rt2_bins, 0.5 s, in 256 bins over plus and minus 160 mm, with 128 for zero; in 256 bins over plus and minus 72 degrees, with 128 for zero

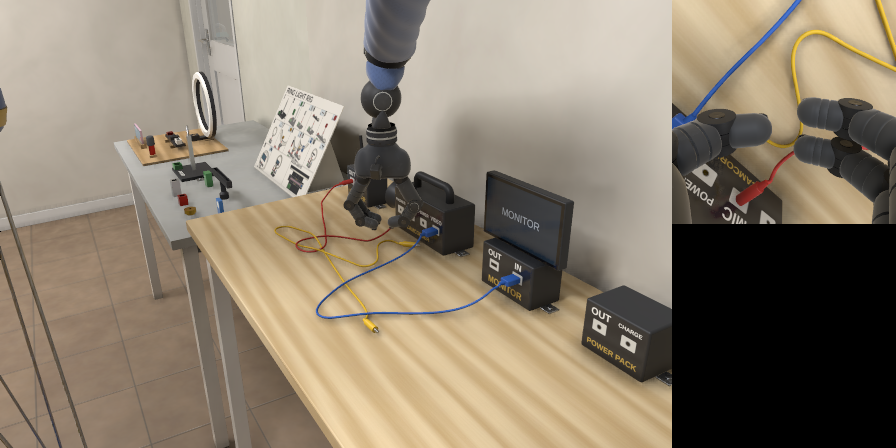R 660 -537 66, -1 0 -100, -21 98 0, 16, tips 0 -20 159, 15 18 160, -15 19 160. Base. Camera -352 -1015 558, 79 46 -40, 48 -87 -5

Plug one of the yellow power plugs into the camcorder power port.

0 121 136 120 128 128 148 227 128 128 128 128 128 128 128 128 128 128 128 128
